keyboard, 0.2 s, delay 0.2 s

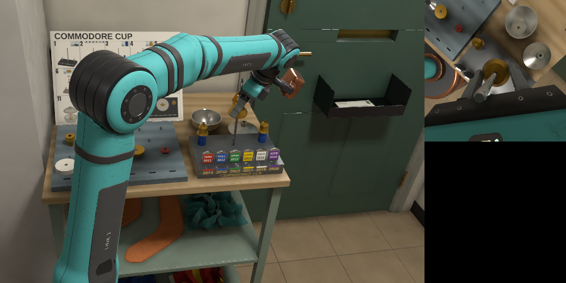R 130 643 1116, -38 91 15, 38 0 92, 53. Camera 1590, 5 57 82, 100 -8 0

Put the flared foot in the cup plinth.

> f34 x10
